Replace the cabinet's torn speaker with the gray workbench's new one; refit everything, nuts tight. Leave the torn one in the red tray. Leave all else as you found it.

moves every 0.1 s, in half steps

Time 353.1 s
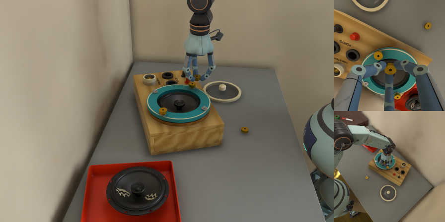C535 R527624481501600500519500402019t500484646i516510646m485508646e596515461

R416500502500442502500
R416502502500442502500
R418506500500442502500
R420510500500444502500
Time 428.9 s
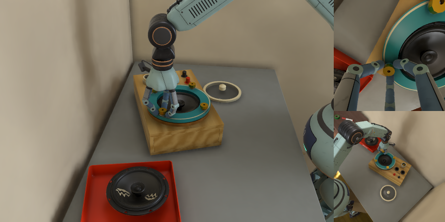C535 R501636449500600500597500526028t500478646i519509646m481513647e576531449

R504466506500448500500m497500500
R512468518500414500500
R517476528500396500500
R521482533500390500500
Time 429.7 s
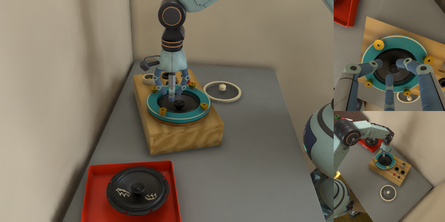C535 R509628461500600500489500599034t500475646i522512646m478513647e584523454

R525498539500388500500
R523498537500390500500
R523498537500388500500
R525500537500388500500
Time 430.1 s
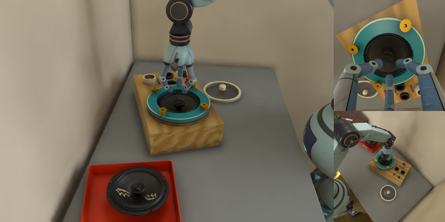C535 R514627469500600499418500557034t500475646i522512646m478513647e587520458

R525502537502390500500
R525504537502390500500
R523504535500388500500
R523504537500388500500
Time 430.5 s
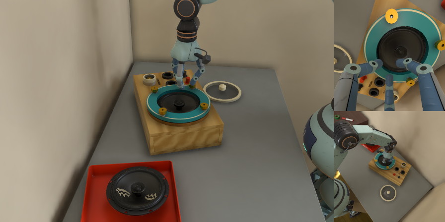C535 R520628478500600500403500476034t500475646i522512646m478513647e590518461

R523506537500390500500
R525508537502390500500
R521508533502394500500
R519508530502406498500
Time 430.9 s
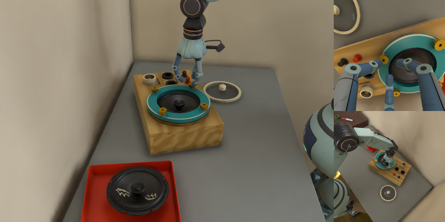C535 R525629486500600500452500412034t500475646i522512646m478513647e592517464

R513506520500438498500
R506502508500474500500
hold
R500500500
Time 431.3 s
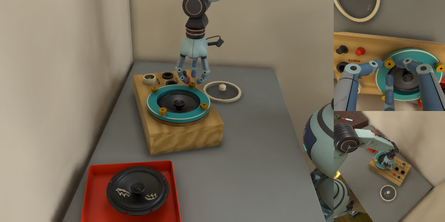C535 R527630488500600500479500402034t500475646i522512646m478513647e593517465

hold
R498508500
R498522500
R500530498
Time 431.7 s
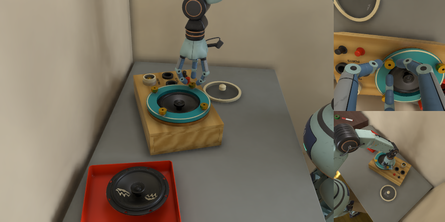C535 R526633488500600500479500402034t500475646i522512646m478513647e591518466

R500528498
R500518500
hold
R502502500
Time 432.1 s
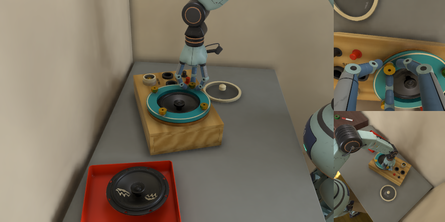C535 R526637488500600500479500402034t500475646i522512646m478513647e590520466

hold
Rt500501500i499500500m501499500
R498500500t500504500i496498500m505497500
R498500500500502500500t500504500
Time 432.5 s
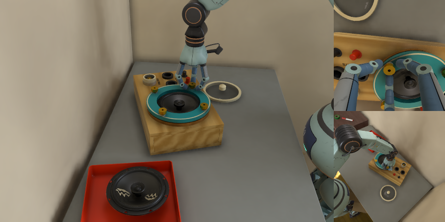C535 R526637488500600500479500402031t500477646i521512646m480512647e590520466

R500500500500506500500t500504500i496498500m505497500
R500500500500510500500t500504500i496498500m505497500
R500500500500538500500t500504500i496498500m505497500
R500500500500578500500t500504500i496498500m503498499
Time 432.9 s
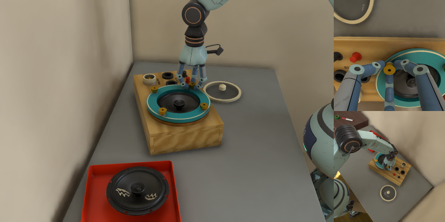C535 R526637488500600500464500407021t500481647i517510647m485509647e590520466

R500500500500600500500t500502499i497498498m504497497
R502502500500608500500t500505497i493496496m508495495
R500502500500608500500t500508496i489494494m512492494
R500500500500608500500
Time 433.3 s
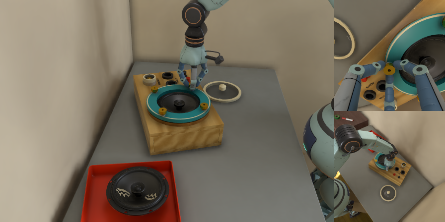C535 R526637488500600500408500460019t500482646i516509646m486509646e589520466

R500498498500606500500m511493494
R500500498500606500500
R500500498500610500500
R500498498500610500500
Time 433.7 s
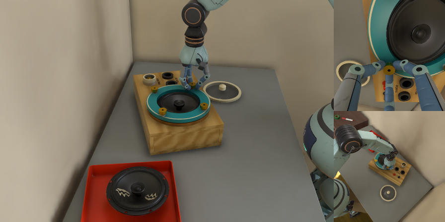C535 R526637489500600500408500540019t500482646i515509646m485508647e589520466

R500498498500608502500
R500500498500608502500
R500500498500610500500
R498498498500610500500
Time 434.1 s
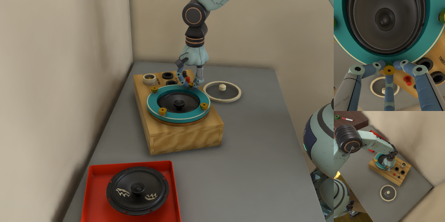C535 R527637488500600500468500595019t500482646i515509646m485509647e590520466

R498498498500608502500
R498498498500608502500
R498498500500610500500
R496500500500608500500
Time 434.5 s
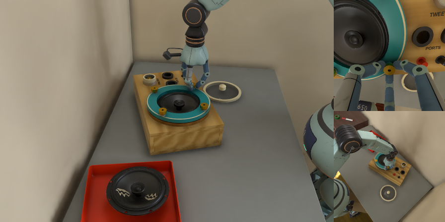C535 R527637488500600500548500588019t500482646i515509646m485509647e590520466

R496498500500608500500
R498498500500610502500
R498500500500608502500
R498498502500608500500i489496495m509491495
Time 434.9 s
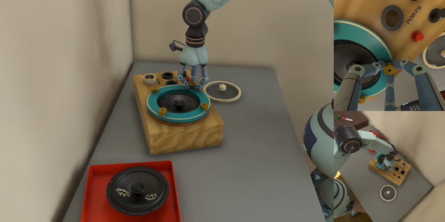C535 R527637488500600500597500524019t500482646i517507646m487510646e590520466

R498498502500582500500
R498500502500536500500t500506497i489500496m505490496
Rt500505498i490503497
Rt500506497i489503496m505487495
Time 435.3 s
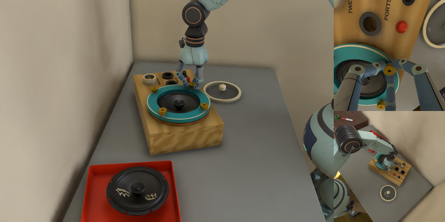C535 R526637488500600500599500488019t500483646i517505646m487512647e590520466

Ri489501496m508488494
Rt500503499i495501499m504494498
R500498500502502500500t500499500i501500500m500500501
Rt500497500i502501500m498501500
R500500498500502500500t500495500i504502500m496501500
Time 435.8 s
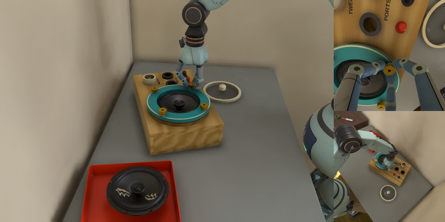C535 R526637488500600500599500487023t500481646i518506646m486514647e590520466

R500490500t500490500i508507500m489504499
R500474500i507507500m489502499
R512464514t500495501i504506501m492501500
R529464533500504500500m497499500
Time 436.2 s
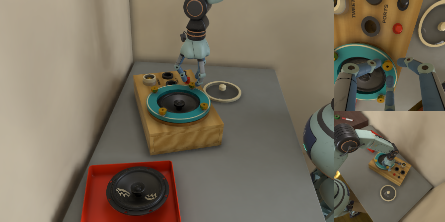C535 R528631490500600500599500486041t500472646i525513647m475515647e592518466

R549472557500506500500t500499500i500502500m499499500
R566480576500508500500t500499500
R574496584500510498500
R572516582500510498500
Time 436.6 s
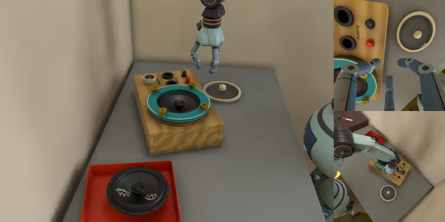C535 R543628507500600500598500480042t500471647i525514646m475515646e601514471

R566540576500510500500
R564566572502510500500
R558578565502510498500
R547576555502508498500
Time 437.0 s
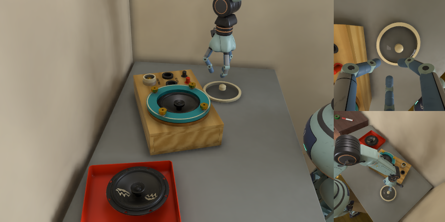C535 R556643522500600499596500472042t500471647i525514646m475515646e601517481

R537560541502506500500
R527540527500506500500
R514522516
hold
